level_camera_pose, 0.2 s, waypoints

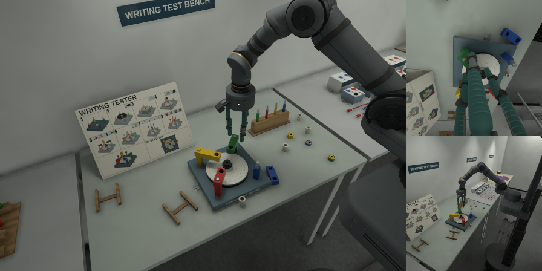R 94 629 716, -1 100 0, 97 1 -24, 51. Base. Camera 786, -4 66 75, 100 7 0
R524657429499600500597501476051 B500500500

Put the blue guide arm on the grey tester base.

R529657425500600500600500504051
